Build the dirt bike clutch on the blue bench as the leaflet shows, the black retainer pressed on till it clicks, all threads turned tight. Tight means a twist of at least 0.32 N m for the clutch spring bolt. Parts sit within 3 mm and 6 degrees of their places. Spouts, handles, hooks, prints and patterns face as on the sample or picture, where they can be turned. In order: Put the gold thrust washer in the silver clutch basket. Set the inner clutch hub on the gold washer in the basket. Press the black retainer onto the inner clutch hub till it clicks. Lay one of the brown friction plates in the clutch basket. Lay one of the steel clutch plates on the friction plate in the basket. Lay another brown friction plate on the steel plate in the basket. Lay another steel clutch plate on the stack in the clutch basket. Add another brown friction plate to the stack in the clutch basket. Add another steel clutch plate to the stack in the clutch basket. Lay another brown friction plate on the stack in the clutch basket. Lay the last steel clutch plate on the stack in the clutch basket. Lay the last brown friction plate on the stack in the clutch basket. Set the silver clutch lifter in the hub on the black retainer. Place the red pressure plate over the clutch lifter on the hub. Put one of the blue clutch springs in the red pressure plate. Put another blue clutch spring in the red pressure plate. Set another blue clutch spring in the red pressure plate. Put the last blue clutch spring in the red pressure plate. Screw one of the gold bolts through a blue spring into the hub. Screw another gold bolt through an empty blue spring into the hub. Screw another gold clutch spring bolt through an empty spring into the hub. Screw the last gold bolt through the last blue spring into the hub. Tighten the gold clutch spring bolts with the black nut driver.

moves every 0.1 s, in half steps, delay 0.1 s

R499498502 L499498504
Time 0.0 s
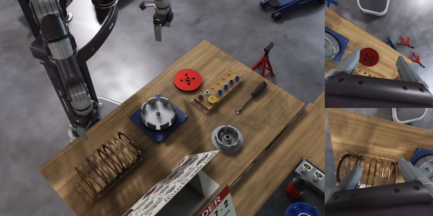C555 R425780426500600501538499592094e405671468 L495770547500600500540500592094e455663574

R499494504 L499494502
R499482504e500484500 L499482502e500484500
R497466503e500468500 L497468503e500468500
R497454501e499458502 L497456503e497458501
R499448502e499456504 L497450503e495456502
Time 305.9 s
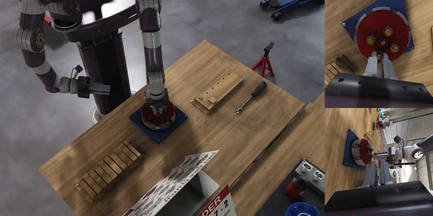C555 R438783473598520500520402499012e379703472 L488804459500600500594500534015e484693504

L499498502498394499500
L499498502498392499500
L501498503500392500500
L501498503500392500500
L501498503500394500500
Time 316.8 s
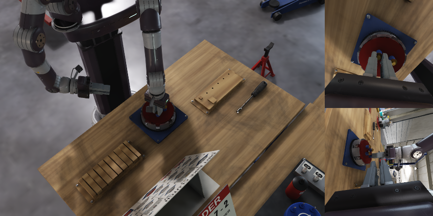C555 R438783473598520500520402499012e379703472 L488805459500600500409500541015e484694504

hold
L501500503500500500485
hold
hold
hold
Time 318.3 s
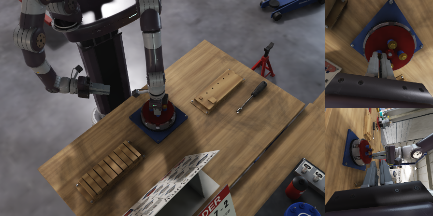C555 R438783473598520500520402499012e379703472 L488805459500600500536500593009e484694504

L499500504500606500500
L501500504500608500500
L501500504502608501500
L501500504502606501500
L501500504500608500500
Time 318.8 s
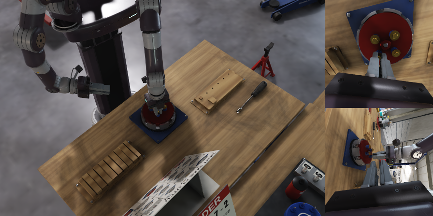C555 R438783473598520500520402499012e379703472 L488805459500600500598500519009e484694503

L501500504500606500500
L501500504502608501500
L501500504502608501500
L501500504499608502500
L501500504499608502500
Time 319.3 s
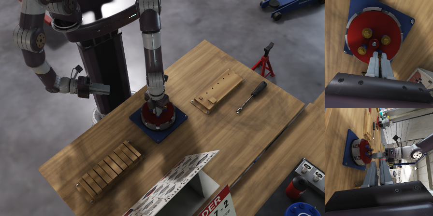C555 R438783473598520500520402499012e379703472 L488805459500600500561500421009e484694503

L501500504500608500500
L501500504500608500500
L501500504500608500500
L501500504500606500500
L501500503502608501500
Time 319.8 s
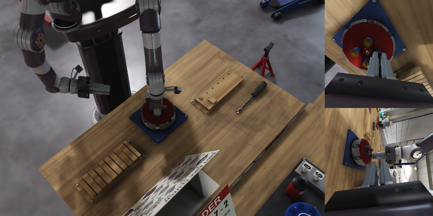C555 R438783473598520500520402499012e379703472 L488805459500600500475500403009e484694504

L501500503502608501500
L501500503500600500510
L501500503500562500506
L501500503500522500500
hold
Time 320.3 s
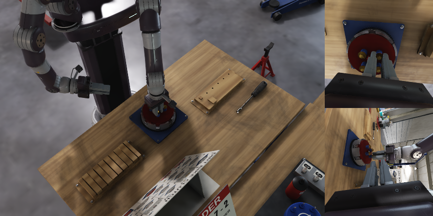C555 R438783473598520500520402499012e379703472 L488805459500600500420501440015e483694503

hold
hold
L501500503498456499500
L501500503498410499500
L501500503500392500500
L502500501500390500500
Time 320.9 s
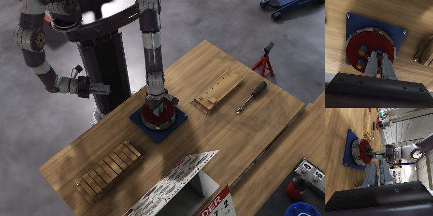C555 R438783473598520500520402499012e379703472 L488805459500600500450500413015e484694503

L502500501500390500500
L502498501499390497500
L502498501499390497500
L501498503500390500500
L501498503500394500500
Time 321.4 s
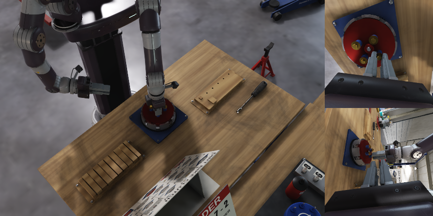C555 R438783473598520500520402499012e379703472 L488805459500600500548500412015e484694504

L501498503500392500500
L501500503498394499500
L501500503501392498500
L501498504500392500500
L501498503500392500500
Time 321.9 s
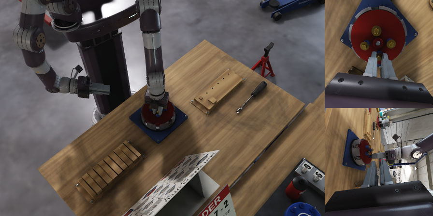C555 R438783473598520500520402499012e379703472 L488805459500600500600500494015e484694504

L501498503500394500500
L499498502500392500500
L499500502498392499500
L501500503499394497500
L501498503501392498500
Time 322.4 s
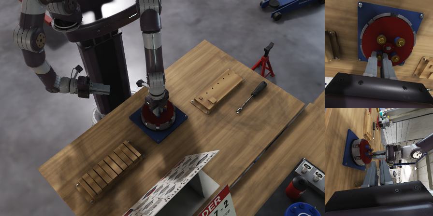C555 R438783473598520500520402499012e379703472 L488805459500600500559500581015e484694504

L501498503500394500500
L501500503498394499500
L501500503498392499500
L501500504500392500500
L501500503500392500500
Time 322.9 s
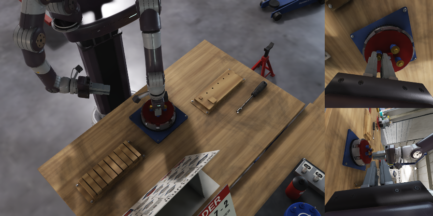C555 R438783473598520500520402499012e379703472 L488805459500600500463500593015e484694504

L501500503500394500500
L501500503500400500500
L501500503501438498500
L501500504501478498500
hold
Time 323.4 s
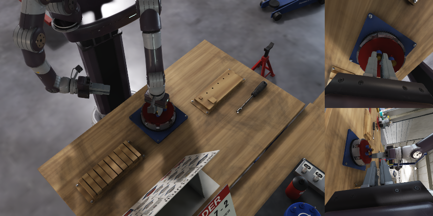C555 R438783473598520500520402499012e379703472 L488805459500600500408500540015e484694503

L501500504498500499485
hold
hold
hold
L501500503502508501500
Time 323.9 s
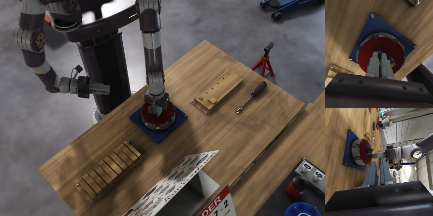C555 R438783473598520500520402499012e379703472 L488805459500600499408501539009e483694504

L501500503502546501500
L501500503500586500500
L501500503499604502500
L501500503499608502500
L501500504500610500500
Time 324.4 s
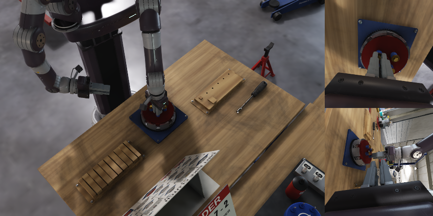C555 R438783473598520500520402499012e379703472 L488805459500600500448500585009e484694504

L501500504500610500500
L501500504502608501500
L501500504502606501500
L501500504499606502500
L501500504499608502500
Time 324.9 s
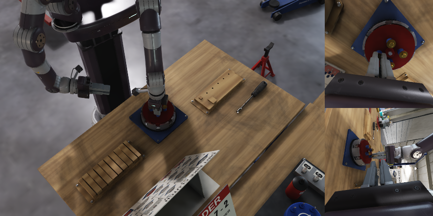C555 R438783473598520500520402499012e379703472 L488805459500600500545500589009e484694504

L501500504502608501500
L501500504502608501500
L501500504500608500500
L501500504500608500500
L501500504500608500500
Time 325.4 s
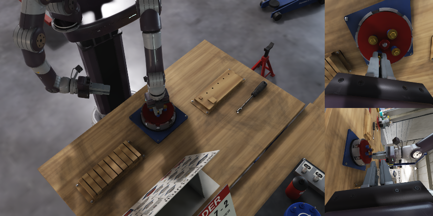C555 R438783473598520500520402499012e379703472 L488805459500600500600500509009e484694504

L501500504500606500500
L501500504502606501500
L501500504502608501500
L501500504500608500500
L501500504500608500500
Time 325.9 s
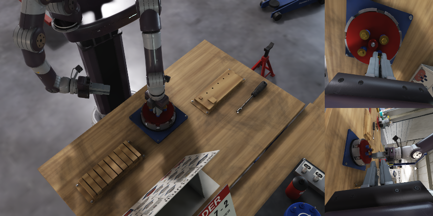C555 R438783473598520500520402499012e379703472 L488805459500600500561500421009e484694503

L501500504500608500500
L501500504500606500500
L501500504502608501500
L501500504502608501500
L501500503501608503500
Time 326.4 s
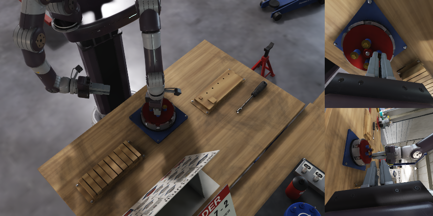C555 R438783473598520500520402499012e379703472 L488805459501600500466500406009e483694503

L501500503499600502510
L501500503500564500506
hold
hold
hold
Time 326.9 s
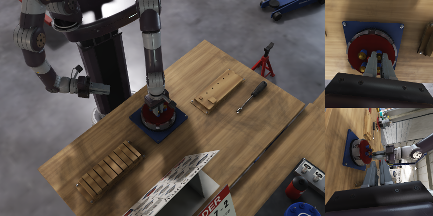C555 R438783473598520500520402499012e379703472 L488806459500600500420501441015e483695503

hold
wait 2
L501500503500454500500
L501500503498406499500
L501500503498388499500
L501500503500386500500
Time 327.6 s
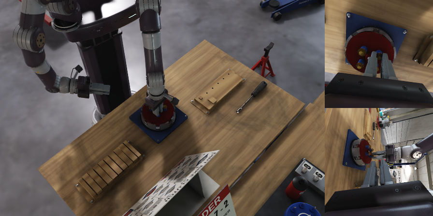C555 R438783473598520500520402499012e379703472 L488806459500600500452500412015e484694504

L502500501500386500500
L502500501501384498500
L501500503501384498500
L501500503498386499500
L503500503498386499500
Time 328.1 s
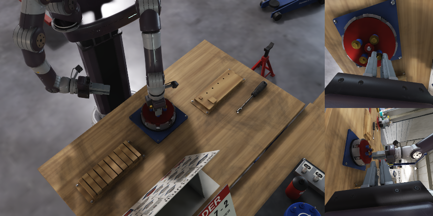C555 R438783473598520500520402499012e379703472 L488805459500600500552500414015e484694503

L503500503500386500500
L501500503500386500500
L501500503501386498500
L501500503501388498500
L501500503500386500500
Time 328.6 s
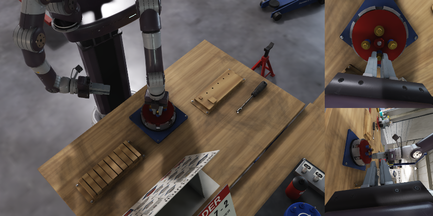C555 R438783473598520500520402499012e379703472 L488805459500600500600500503015e484694503

L502500501500386500500
L502500501500388500500
L502500501498388499500
L501500503498386499500
L501500503498386499500
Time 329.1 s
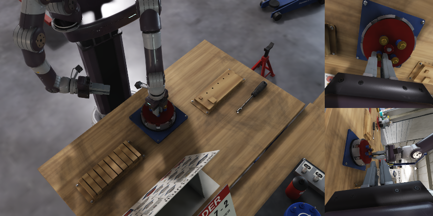C555 R438783473598520500520402499012e379703472 L488805459500600500548500588015e484694504

L501500503501394498500
L501500503500434500500
L501500503500476500500
hold
L501500503500500500485
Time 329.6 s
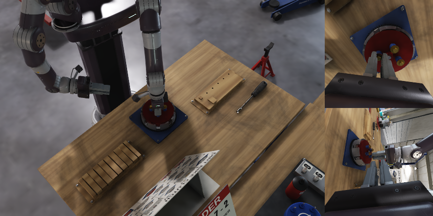C555 R438783473598520500520402499012e379703472 L488805459500600500488500599015e484694504

hold
hold
hold
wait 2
L501500504500548500500
L501500504500594500500
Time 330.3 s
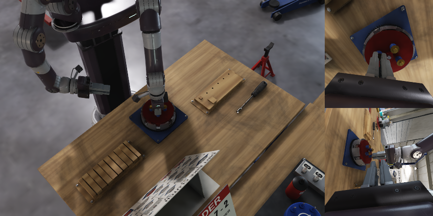C555 R438783473598520500520402499012e379703472 L488805459500600500502500600009e484694504

L501500503500610500500
L501500503500608500500
L501500503500582500500
L501500503500556500500
L501500503500542500500
